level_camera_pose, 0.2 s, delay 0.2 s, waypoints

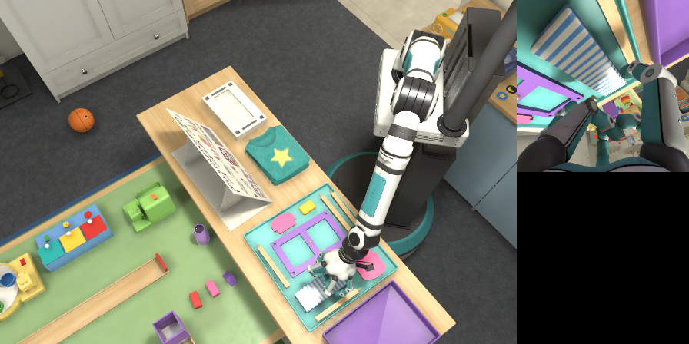R 170 1430 388, -37 89 -26, -74 -45 -50, 39, tips 0 28 101, 51 -16 147, 16 22 108, -16 22 108, -51 -16 147. Base. Camera 1518, -3 87 48, 100 3 0
R542858347463589474426455450039t500500500i500500500m500500500r500500500l500500500 B500500500

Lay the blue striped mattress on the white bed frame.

R542861346462589474427454450039r500499501l500501500
